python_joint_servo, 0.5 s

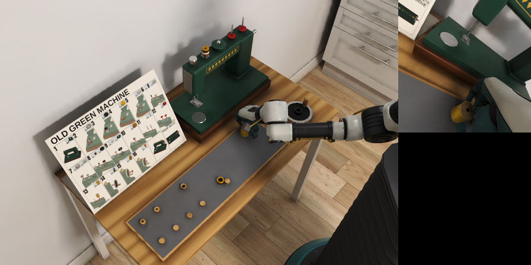R joints 7 18 74 -15 -59 61, 442 -448 30, 0 0 -100, 58 -82 0, 25, tips 16 19 106, 17 75 108, 6 44 74, -10 40 66, -22 39 59. Torso joints 427. Base. Camera 619 471 1222, 0 -61 -80, -100 0 0
arm.servo_j([0.115, 0.310, 1.290, -0.254, -1.037, 1.068])
arm.gripper.move(0.025)
arm.move_thumb(0.016, 0.019, 0.106)
arm.move_index(0.017, 0.075, 0.108)
arm.move_middle(0.006, 0.044, 0.074)
arm.move_ring(-0.010, 0.040, 0.066)
arm.move_little(-0.022, 0.039, 0.059)
torso.move(0.427)
base.move(0.000, 0.000, 0.000)

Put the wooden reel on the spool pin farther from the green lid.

arm.servo_j([0.114, 0.308, 1.286, -0.258, -1.031, 1.071])
arm.gripper.move(0.017)
arm.move_thumb(0.016, 0.023, 0.106)
arm.move_index(0.018, 0.066, 0.108)
arm.move_middle(0.006, 0.044, 0.073)
arm.move_little(-0.021, 0.040, 0.059)
